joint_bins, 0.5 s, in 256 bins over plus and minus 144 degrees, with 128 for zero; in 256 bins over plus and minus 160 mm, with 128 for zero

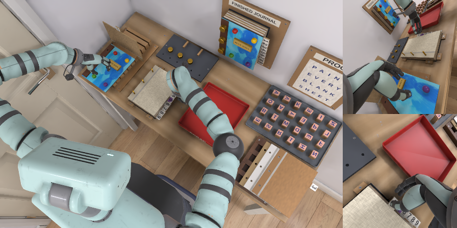R joints 84 10 -68 65 -138 104 -50, 504 116 38, 4 64 -76, -6 -76 -64, 20, tips 12 23 104, 20 55 106, 6 56 105. L joints 33 115 -47 113 139 -34 -29, 414 423 119, 0 0 -100, -83 55 0, 38, tips 12 -14 104, 20 -65 106, 5 -65 105. Torso joints 242. Base. Camera 163 -223 1029, 24 29 -92, 54 -83 -12

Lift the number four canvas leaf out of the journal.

127 128 129 128 130 122 130 64 128 128 128 128 128 128 128 128 128 128 128 128 128 128 128 128 120 128 128 128 128 128 128 128 128 128 129 128 128 128
